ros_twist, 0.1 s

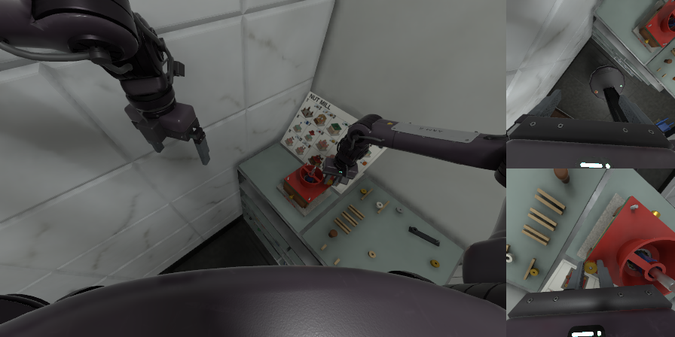R 485 -337 121, 0 0 -100, 29 96 0, 24. L 393 148 440, 0 0 -100, -34 -94 0, 110. Base. Camera 127 -4 745, 58 -2 -82, -4 -100 0

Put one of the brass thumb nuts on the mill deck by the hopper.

right_twist: {linear: {x: 0.000, y: 0.000, z: 0.000}, angular: {x: 0.00, y: 0.00, z: -2.05}}
right_gripper: {position: 0.000}
left_twist: {linear: {x: 0.000, y: 0.000, z: 0.000}, angular: {x: 0.00, y: 0.00, z: 0.00}}
left_gripper: {position: 0.110}
cmd_vel: {linear: {x: 0.000, y: 0.000}, angular: {z: 0.00}}
